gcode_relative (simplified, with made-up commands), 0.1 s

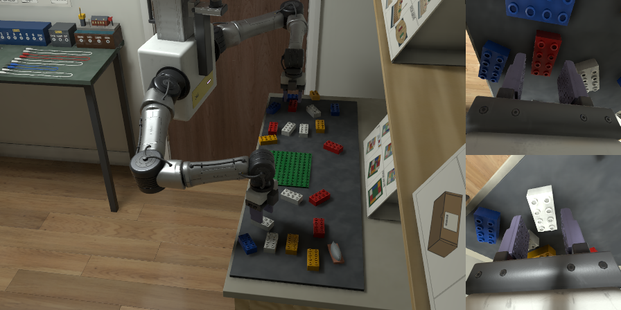R 480 -515 58, 0 0 -100, 29 96 0, 45. L 397 186 58, 0 0 -100, 99 14 0, 45. Base. Camera 829 -1657 1119, -29 76 -58, 94 33 -3

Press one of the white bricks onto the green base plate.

T1 G91 G1 X-0.1 Y0.0 Z-7.1
